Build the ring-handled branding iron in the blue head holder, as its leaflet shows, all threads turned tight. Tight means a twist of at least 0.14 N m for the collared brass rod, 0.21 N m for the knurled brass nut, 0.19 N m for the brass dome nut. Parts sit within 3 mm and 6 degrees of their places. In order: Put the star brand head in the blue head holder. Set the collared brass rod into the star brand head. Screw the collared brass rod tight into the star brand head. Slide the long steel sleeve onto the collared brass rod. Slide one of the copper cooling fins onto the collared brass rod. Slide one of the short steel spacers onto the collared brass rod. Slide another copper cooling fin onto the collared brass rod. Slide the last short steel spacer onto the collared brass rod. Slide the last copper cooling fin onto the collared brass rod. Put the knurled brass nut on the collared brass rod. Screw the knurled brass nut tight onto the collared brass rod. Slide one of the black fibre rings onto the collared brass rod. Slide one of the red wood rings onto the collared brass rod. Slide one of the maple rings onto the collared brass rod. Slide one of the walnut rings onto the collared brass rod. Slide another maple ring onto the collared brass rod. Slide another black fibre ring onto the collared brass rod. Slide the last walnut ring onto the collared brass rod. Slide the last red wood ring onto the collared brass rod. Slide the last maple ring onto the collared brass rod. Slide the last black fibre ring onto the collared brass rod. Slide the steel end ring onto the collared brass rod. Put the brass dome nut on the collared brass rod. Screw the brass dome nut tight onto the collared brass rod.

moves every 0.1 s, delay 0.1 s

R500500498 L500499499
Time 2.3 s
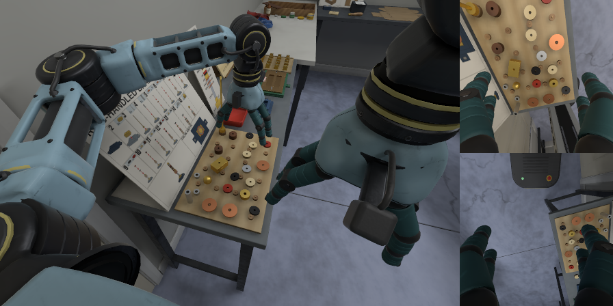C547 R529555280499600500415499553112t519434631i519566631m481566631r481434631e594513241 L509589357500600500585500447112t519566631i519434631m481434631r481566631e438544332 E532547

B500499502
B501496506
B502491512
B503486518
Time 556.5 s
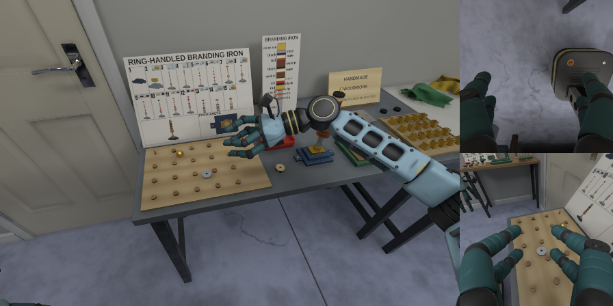C545 R499590352407537499501504600037t519473631i519527631m481527631r481473631e601578292 L399628260500600500598500520112t519566631i519434631m481434631r481566631e381553189 E488545

R455538509503480504500e438516528
R466545506502487502500
R478546504
R489541502
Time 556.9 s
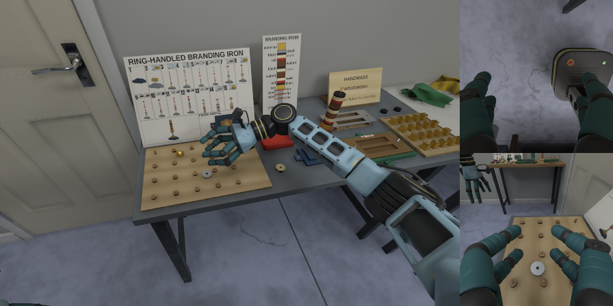C545 R485603354408533480479501598037t519473631i519527631m481527631r481473631e581585302 L399628260500600500598500520112t519566631i519434631m481434631r481566631e381553188 E488545

R497530500
R500517500
R501507500501501500500
hold
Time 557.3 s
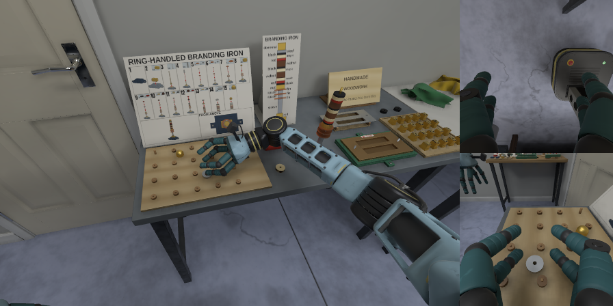C545 R483613355408534480479500598037t519473631i519527631m481527631r481473631e575589302 L399628260500600500598500520112t519566631i519434631m481434631r481566631e381553188 E488545

hold
R501499499
hold
R501502499500497500500
R500504498500493500500
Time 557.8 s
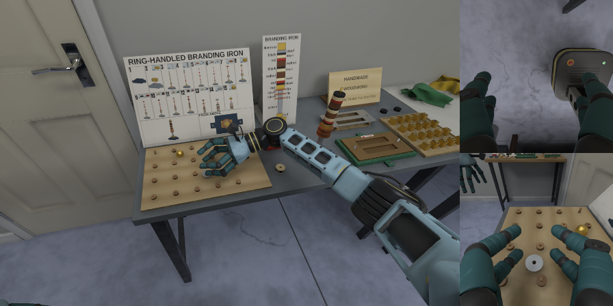C545 R483613355408534481479500598037t519473631i519527631m481527631r481473631e575589302 L399628260500600500598500520112t519566631i519434631m481434631r481566631e381553188 E488545

R500506498500490500500
R499507497500489500500
R500509498500490499500
R500510498500492499500
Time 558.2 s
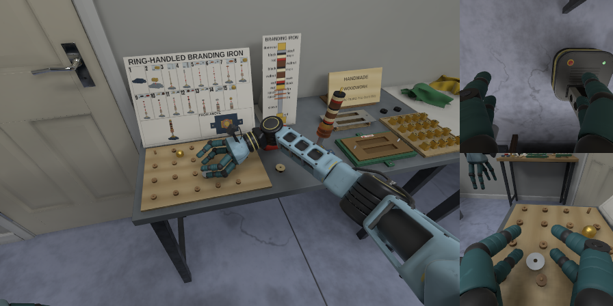C545 R483616354411534470468500595037t519473631i519527631m481527631r481473631e570588304 L399628260500600500598500520112t519566631i519434631m481434631r481566631e381553188 E488545

R500512498
R500513498
R501510499500499500500
R501505499
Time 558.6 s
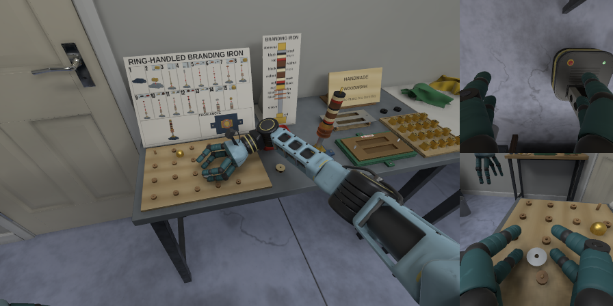C545 R482620354413534465463500593037t519473631i519527631m481527631r481473631e564587305 L399628260500600500598500520112t519566631i519434631m481434631r481566631e381553188 E488545

hold
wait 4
R502499500
hold
Rm500500499
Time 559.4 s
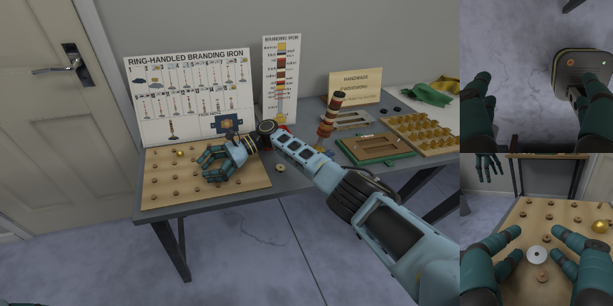C545 R483621354413534465463500593037t519473631i519527631m481527631r481473631e563587305 L399628260500600500598500520112t519566631i519434631m481434631r481566631e381553188 E488545

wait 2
Rt500506500i500495500m500496500r500505500
hold
Rt500506500i500495500r500505500
Ri500496500m500496501r500504500
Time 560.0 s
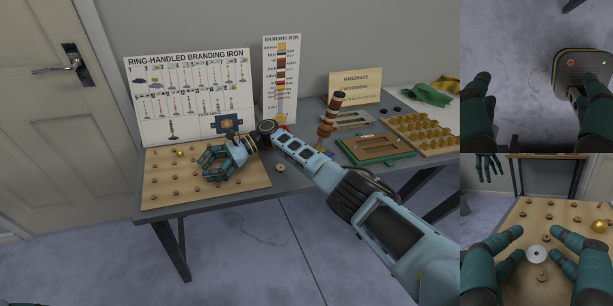C545 R483621354413534465463500593030t519477631i519524631m481525631r481476631e563587305 L399628260500600500598500520112t519566631i519434631m481434631r481566631e381553188 E488545

Rt500503499i500496499m500497500r500503499
Rt500506498i500491498m500491498r500509498
R501497499t500499500i500499500m500497500r500502500
R501490499t500498501
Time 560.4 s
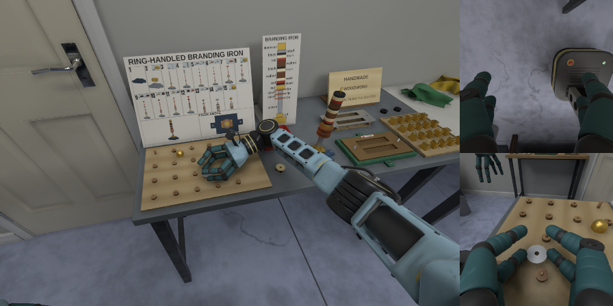C545 R483621354413534465463500593020t519482630i519518630m481522631r481479631e563587305 L399628260500600500598500520112t519566631i519434631m481434631r481566631e381553188 E488545

R501484499t500497501
R501482499m500497499
R501485499
R501491499i500501500m500496499r500503500
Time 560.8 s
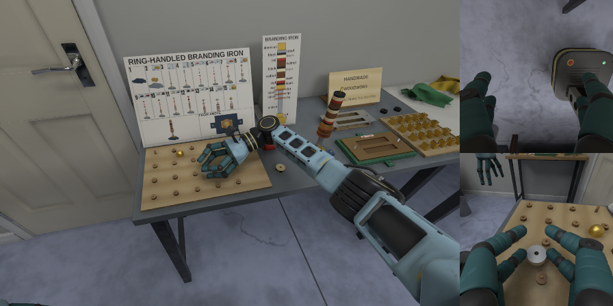C545 R483617354413534465463500593022t519480631i519519631m481522632r481479631e565587306 L399628260500600500598500520112t519566631i519434631m481434631r481566631e381553188 E488545

hold
R501498499
Rr500504499
Rm500496499
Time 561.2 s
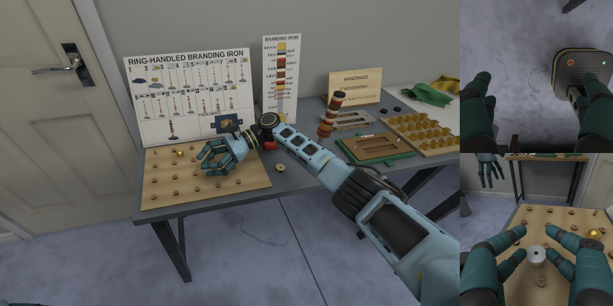C545 R483615354413534465463500593023t519480631i519520631m481521631r481478632e566586306 L399628260500600500598500520112t519566631i519434631m481434631r481566631e381553188 E488545

R501498499
R501489499r500505498
R502478499
R507464500501501500500m500495499e516489503
R515456502501503500500e524486502
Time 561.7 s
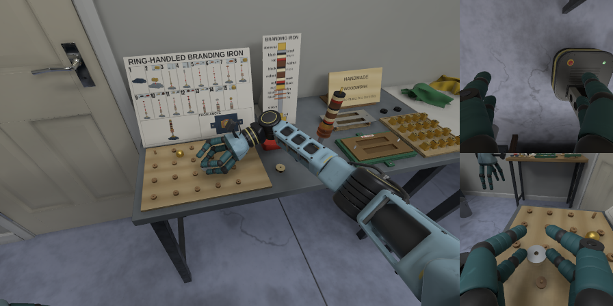C545 R483612354413534465463500593023t519480631i519520631m481521631r481479631e567586306 L399628260500600500598500520112t519566631i519434631m481434631r481566631e381553188 E488545

R527456505500511501500
R537461507500520501500r500505498
R545465507499526501500
R551465508500528501500r500506499
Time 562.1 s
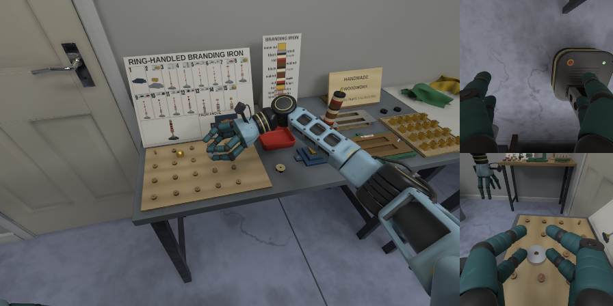C545 R490598356410535475474500596023t519480631i519520631m481521631r481479631e579582304 L399628260500600500598500520112t519566631i519434631m481434631r481566631e381553188 E488545

R554465509500528502500m500494499
R554465510500528502500r500506499e554478467
R554465510500527502500
R553465510500527501500m500494498
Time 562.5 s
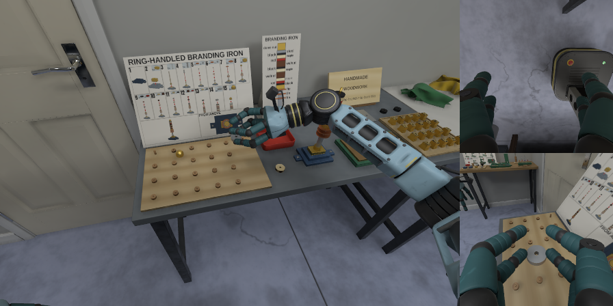C545 R505588359406534503503499600023t519480631i519520631m481521632r481479631e600578293 L399628260500600500598500520112t519566631i519434631m481434631r481566631e381553188 E488545

R553465510500527501500
R553465511500528501500m500493498
R553465511500528501500
R552465510500528501500m500493498r500507498
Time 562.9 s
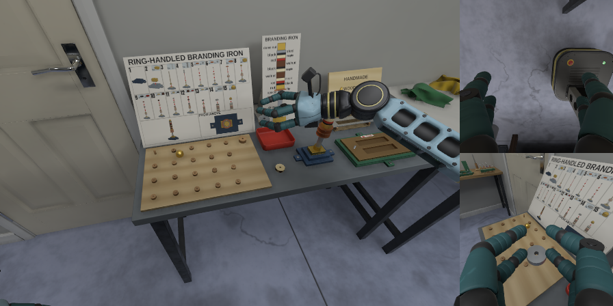C545 R526574365413533537539500592023t519480631i519520631m481521631r481479631e614567280 L399628260500600500598500520112t519566631i519434631m481434631r481566631e381553189 E488545

R552465510500528501500
R552464511500528501500
R550467511500528500500
R547470510500528500500
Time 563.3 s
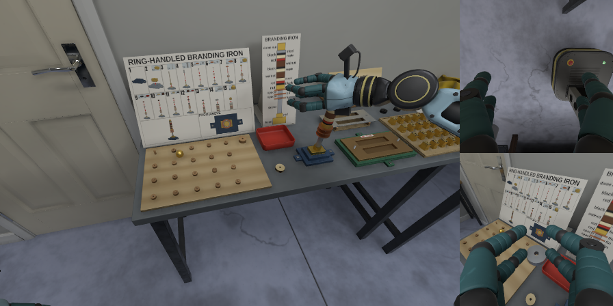C545 R544563369430533563567501574023t519480631i519520631m481521631r481479631e621554269 L399628261500600500598500520112t519566631i519434631m481434631r481566631e381553189 E488545

R544476509501522500500m500493497
R543482509501514501500
R540490509r500508498
R537497508m500493498
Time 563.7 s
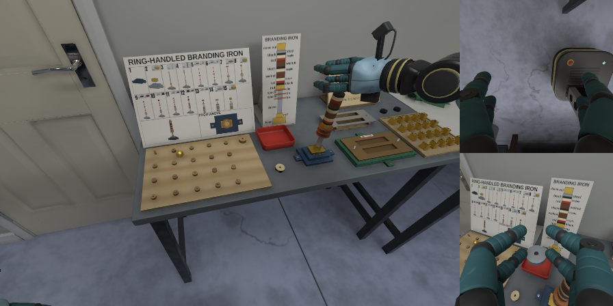C545 R560554373448532579584501554023t519480631i519520631m481520631r481479631e623547262 L399628261500600500598500520112t519566631i519434631m481434631r481566631e381553189 E488545

R532502507
R528506506m500492498
R520509504r500508497
R511511502
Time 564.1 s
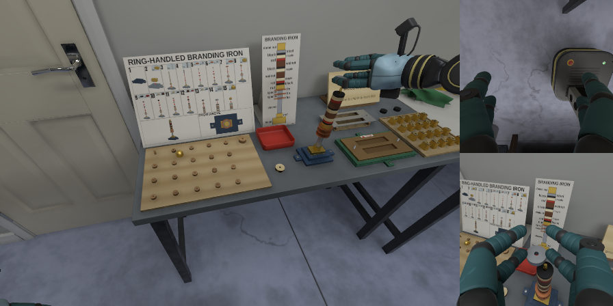C545 R571554376450532580585501553023t519480631i519520631m481520631r481479631e623546260 L399628261500600500598500520112t519566631i519434631m481434631r481566631e381553189 E488545

R505509500
hold
Rr500508498
hold
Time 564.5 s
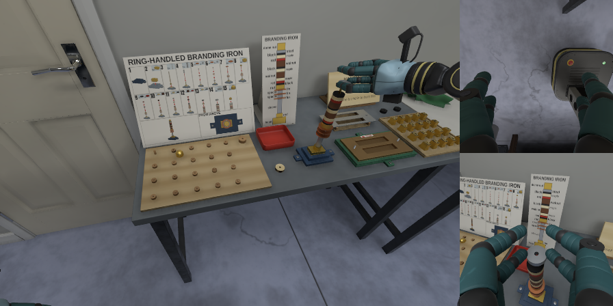C545 R574557377450532581585501552023t519480631i519520631m481521631r481480631e623546259 L399628261500600500598500520112t519566631i519434631m481434631r481566631e381553189 E488545

Rm500491498
hold
Rr500509498
Rm500491498
R499499498
R498498498
hold
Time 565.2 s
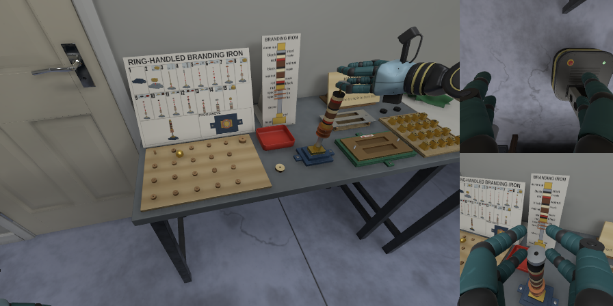C545 R574557376450532581585501552023t519480631i519520631m481520631r481479631e623545259 L399628261500600500598500520112t519566631i519434631m481434631r481566631e381553189 E488545

hold
R500499499r500510497
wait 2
R500501500
R500503500
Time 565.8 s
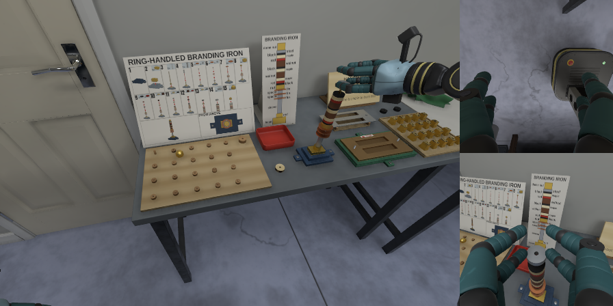C545 R574557376450532581585501552023t519480631i519520631m481520631r481480631e623545259 L399628261500600500598500520112t519566631i519434631m481434631r481566631e381553189 E488545

R500505500
R500506499
hold
hold
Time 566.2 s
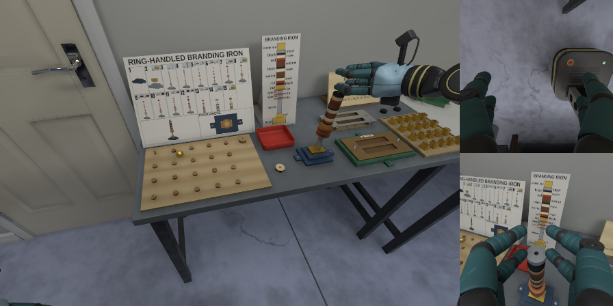C545 R574559377450532581585501552023t519480631i519520631m481520631r481480631e623546259 L399628261500600500598500520112t519566631i519434631m481434631r481566631e381553189 E488545

R500500499
Rm500490497r500511496
hold
hold
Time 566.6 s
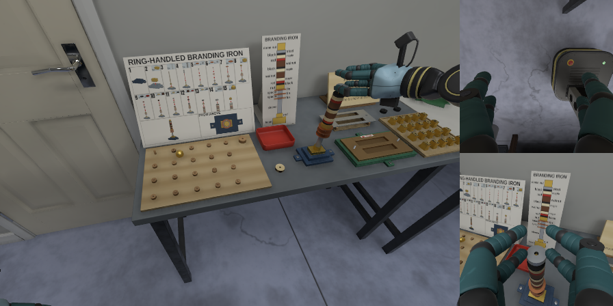C545 R574560377450532581585501552023t519480631i519520631m481520631r481480631e623546259 L399628261500600500598500520112t519566631i519434631m481434631r481566631e381553189 E488545

R500506499
R500512499
R500511499
R500507499
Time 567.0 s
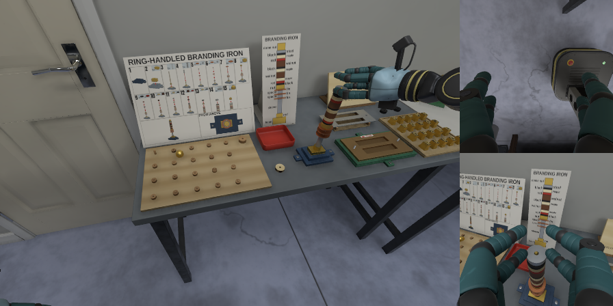C545 R574562377450532581585501552023t519480631i519520631m481520631r481480631e623546259 L399628261500600500598500520112t519566631i519434631m481434631r481566631e381553189 E488545

hold
Rm500490496r500511497
hold
hold
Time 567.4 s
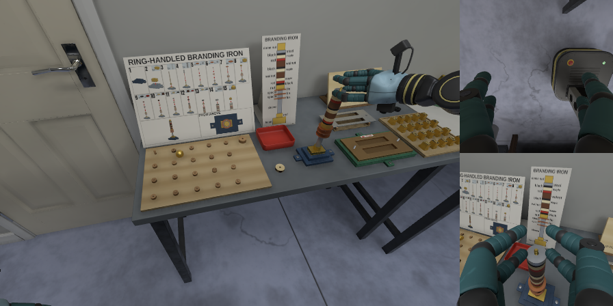C545 R574563377450532581585501552023t519480631i519520631m481520631r481480631e623546259 L399628261500600500598500520112t519566631i519434631m481434631r481566631e381553189 E488545

hold
hold
Rm500489497
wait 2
Rt500491500i500509500m500499498r500502498
Rm500500498r500500498
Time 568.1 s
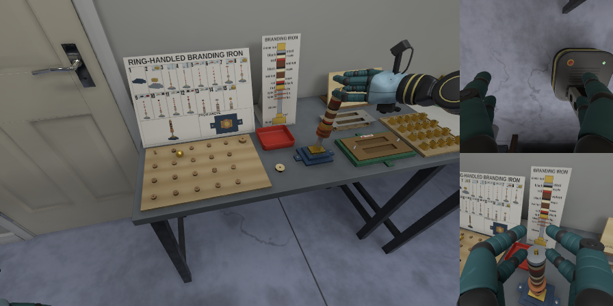C545 R574563377450532581585501552024t519480631i519520631m481520631r481480631e623546259 L399628261500600500598500520112t519566631i519434631m481434631r481566631e381553189 E488545

Rm500502498r500499498
Rm500502499r500498499
Rm500503500r500497500
Rm500505502r500496501
Rm500505502r500495501
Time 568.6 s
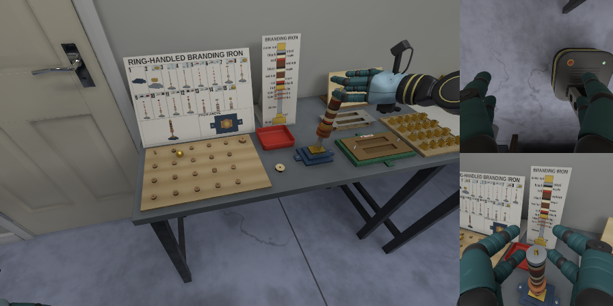C545 R574563377450532581585501552041t519471631i519528631m481523629r481477629e623546259 L399628261500600500598500520112t519566631i519434631m481434631r481566631e381553189 E488545

Rr500496501
Rr500497501
hold
Rm500501500
hold
R501499498
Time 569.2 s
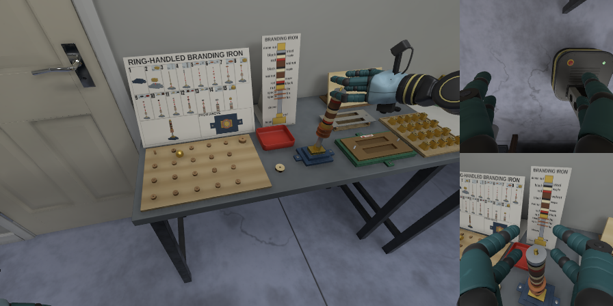C545 R574563377450532581585501552041t519471631i519529631m481528631r481472631e623546259 L399628261500600500598500520112t519566631i519434631m481434631r481566631e381553189 E488545

R504499493
R508498486
R513496479
R515495475
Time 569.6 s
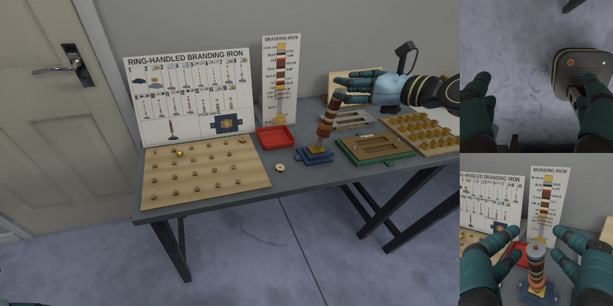C545 R575563374450532581585501552041t519471631i519529631m481528631r481472631e624545257 L399628261500600500598500520112t519566631i519434631m481434631r481566631e381553189 E488545

R514496476
R511497481
R507498488
R503499494
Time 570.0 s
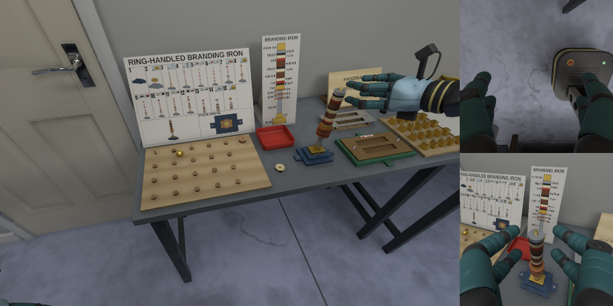C545 R580562367450532581585501552041t519471631i519529631m481528631r481472631e624542249 L399628261500600500598500520112t519566631i519434631m481434631r481566631e381553189 E488545

hold
hold
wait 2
Re501507501
Re502512500
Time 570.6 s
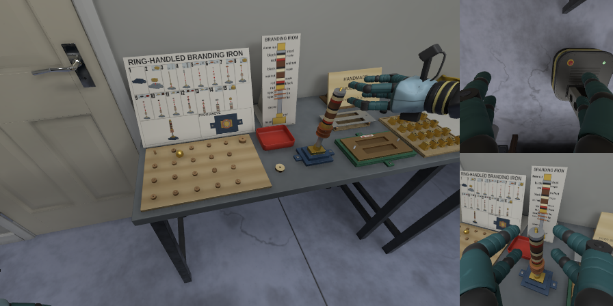C545 R580562366450532581585501552041t519471631i519529631m481528631r481472631e624541247 L399628261500600500598500520112t519566631i519434631m481434631r481566631e381553189 E488545

hold
R499499499t500504500i500496500m500497500r500503500e502513499
R492499493t500506498i500491498m500491498r500509498e501508496
R482497485t500503500i500497500m500497500r500503500
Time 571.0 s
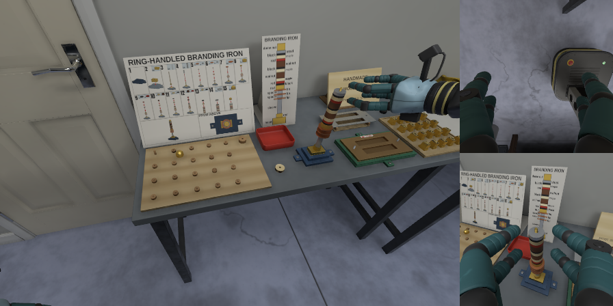C545 R580562366450532581585501552040t519472631i519528631m481528631r481472631e624545247 L399628261500600500598500520112t519566631i519434631m481434631r481566631e381553189 E488545

R467497479t500507499i500490498m500489498r500511498
R455499477500500499500t500499501i500502501m500502501r500498501
R446505483499500499500
R440512492497499498500
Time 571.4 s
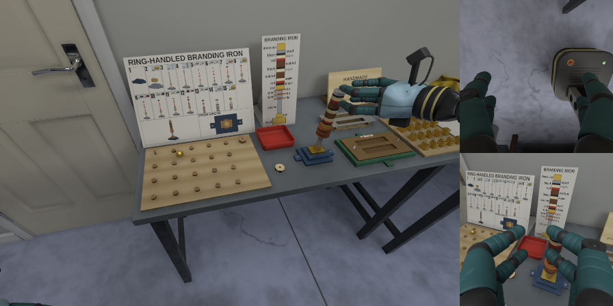C545 R569561360451532581586500552028t519477631i519522630m481521630r481479630e624543244 L399628261500600500598500520112t519566631i519434631m481434631r481566631e381553189 E488545

R436517500496499498500
R435519507497499499500
R438518510498500499500
R439518512498501499500
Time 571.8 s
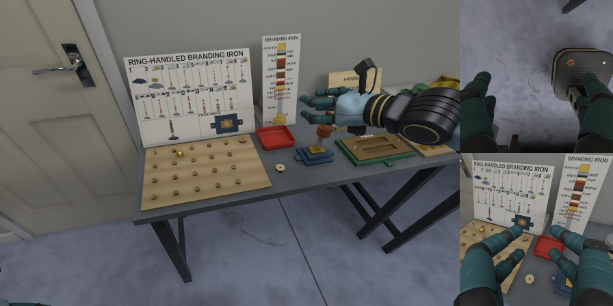C545 R547568360451537579585500553034t519475631i519525631m481525631r481475631e623541255 L399628261500600500598500520112t519566631i519434631m481434631r481566631e381553189 E488545

R438518511498501499500
R437519511497501499500
R437519511497500498500
R437520510497500497500
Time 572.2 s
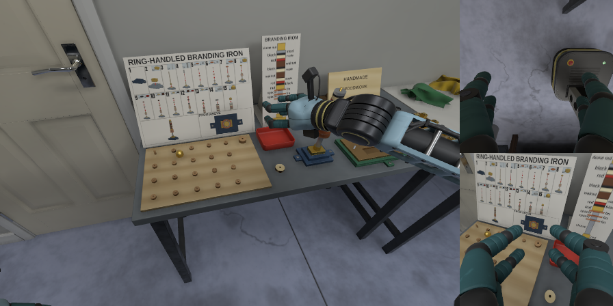C545 R527574364452540578585501553034t519475631i519525631m481525631r481475631e617563277 L399628261500600500598500520112t519566631i519434631m481434631r481566631e381553189 E488545

R436520510497500497500
R436521509497500497500
R436521509
R436521509498500498500e441520531
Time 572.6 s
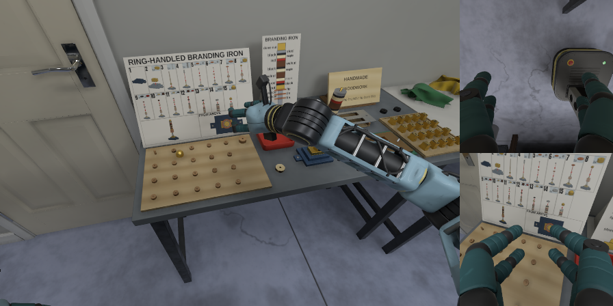C545 R506581368453545576585501552034t519475631i519525631m481525631r481475631e600578293 L399628260500600500598500520112t519566631i519434631m481434631r481566631e381553189 E488545

R436521509497500498500e440514527
R436521509497499497500e439509523
R437521509497499497500e439506519
R437522509497499497500e439503514
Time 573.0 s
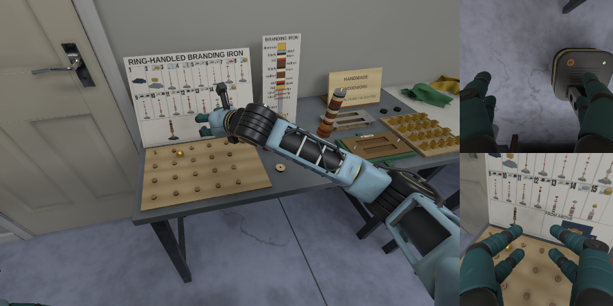C545 R484589373454548575585501552034t519475631i519525631m481525631r481475631e580584303 L399628260500600500598500520112t519566631i519434631m481434631r481566631e381553189 E488545

R440524509497499497500e440501510
R443528508497499497500e443500505
R454536506e453503500
R467543504e466508495
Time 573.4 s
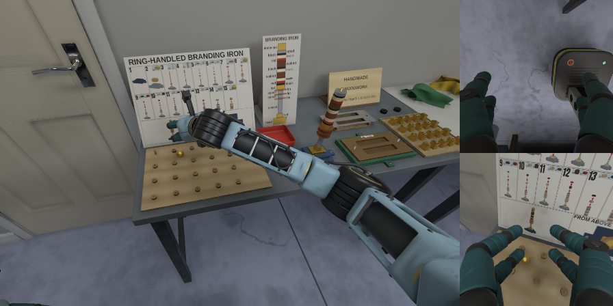C545 R467596376455552573585501552034t519475631i519525631m481525631r481475631e560585307 L399628260500600500598500520112t519566631i519434631m481434631r481566631e381553189 E488545

R481543502e479511493
R492536500
R497523499
hold
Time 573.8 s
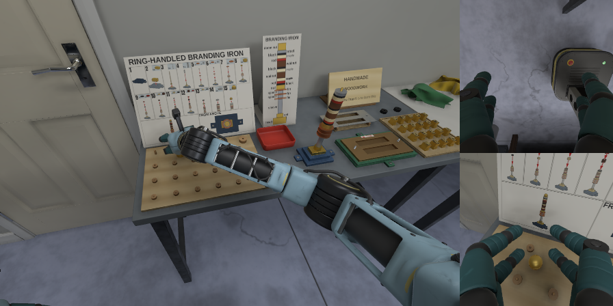C545 R458610377455553572585500553034t519475631i519525631m481525631r481475631e551588305 L399628260500600500598500520112t519566631i519434631m481434631r481566631e381553189 E488545

R501504499
hold
hold
hold
hold
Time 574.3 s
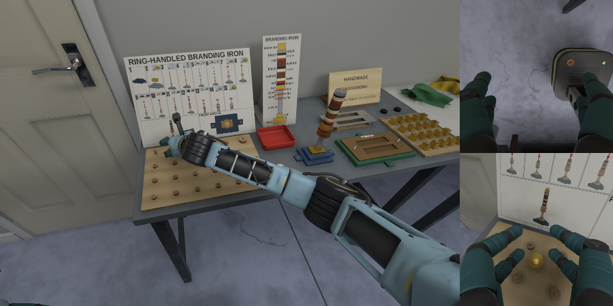C545 R458613377455553572585500553034t519475631i519525631m481525631r481475631e551590304 L399628260500600500598500520112t519566631i519434631m481434631r481566631e381553189 E488545

hold
R501498500
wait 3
R501507499
R501514499
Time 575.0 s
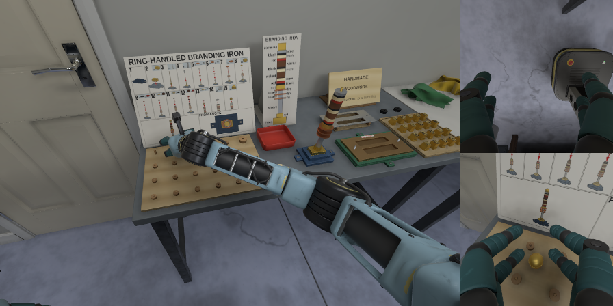C545 R458613377455553572585500553034t519475631i519525631m481525631r481475631e551589304 L399628260500600500598500520112t519566631i519434631m481434631r481566631e381553189 E488545

R501520498
R501520498500501500500
R501514499
hold
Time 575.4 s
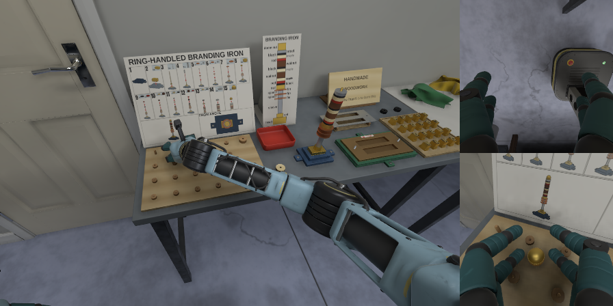C545 R458620377455553572585500553034t519475631i519525631m481525631r481475631e550592303 L399628260500600500598500520112t519566631i519434631m481434631r481566631e381553189 E488545

R501502499
hold
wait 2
Rt500504500i500496500m500492500r500508500
hold
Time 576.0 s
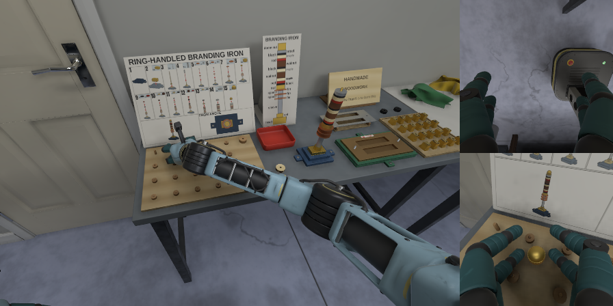C545 R458621377456553572585500552034t519475631i519525631m481525631r481475631e550592302 L399628260500600500598500520112t519566631i519434631m481434631r481566631e381553189 E488545

Rm500492500r500508500
Rm500494500r500506500
Rm500491499r500509499
Rm500489498r500511498
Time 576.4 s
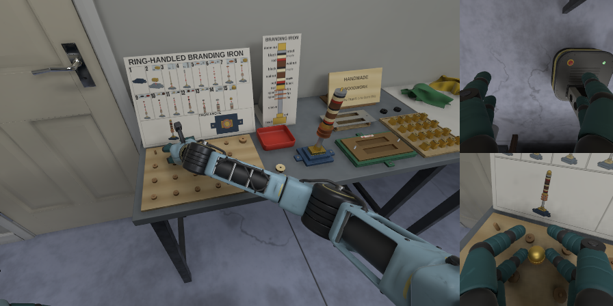C545 R458621377456553572585500552026t519479631i519521631m481520632r481481632e550592302 L399628260500600500598500520112t519566631i519434631m481434631r481566631e381553189 E488545

Rm500487496r500513496
Rm500486496r500514496
hold
hold
